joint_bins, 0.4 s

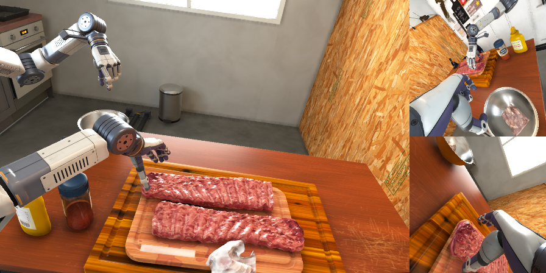R joints 70 0 -71 60 -110 54 136, 650 147 1056, 38 0 -93, 1 100 0, 96, tips 15 -12 123, 21 106 124, 4 106 125, -13 106 121, -28 104 102. L joints -4 56 37 108 98 -94 -40, 410 437 1160, 11 -13 -98, -64 75 -18, 39, tips 15 -9 116, 15 -84 117, 6 -44 74, -10 -40 66, -21 -39 59. Torso joints 826. Camera 789 -447 1590, -1 84 -55, 99 8 11

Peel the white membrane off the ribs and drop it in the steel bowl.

143 139 135 153 132 148 144 255 128 128 128 128 128 128 128 128 128 128 128 128 128 128 128 129 129 129 128 129 127 129 104 128 128 128 128 128 128 128 128 128 128 128 128 128 128 128 128
